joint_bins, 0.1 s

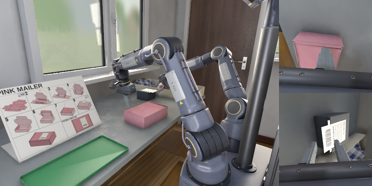R joints 17 32 7 79 -11 23 -109, 679 -329 103, 70 9 -71, 70 10 71, 40. L joints -30 37 -30 74 10 77 96, 528 121 124, -4 -21 -98, 100 6 -6, 0. Torso joints 362. Base. Camera -133 734 447, 66 -70 -28, -72 -69 1

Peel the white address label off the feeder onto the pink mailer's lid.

129 132 129 124 128 128 127 93 128 128 128 128 128 128 128 1 128 128 128 128
